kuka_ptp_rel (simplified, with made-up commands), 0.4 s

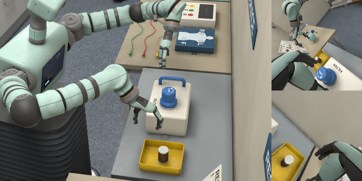R joints 114 74 -84 107 -125 80 -143, 589 -194 209, 0 0 -100, 100 5 0, 64, tips 12 1 105, 18 78 106, 3 78 105. L joints 96 57 -47 81 147 -105 -4, 559 127 259, 1 0 -100, -4 100 0, 81, tips 13 8 104, 18 -85 105, 3 -86 105. Torso joints 158. Base. Camera 896 -1145 1091, -27 75 -60, 95 33 -2

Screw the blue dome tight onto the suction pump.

R: PTP_REL {A1 -0.08, A2 -0.08, A3 -0.02, A4 -0.18, A5 0.05, A6 -0.09, A7 -0.08}
R: GRIP(64.2)
L: PTP_REL {A1 -1.28, A2 9.69, A3 1.19, A4 9.19, A5 -2.19, A6 4.90, A7 9.28}
L: SET_thumb({thumb_x -0.1, thumb_y 1.0, thumb_z -0.7})
L: SET_index({index_x 0.0, index_y -2.4, index_z -1.0})
L: SET_middle({middle_x 0.0, middle_y -1.2, middle_z 0.0})
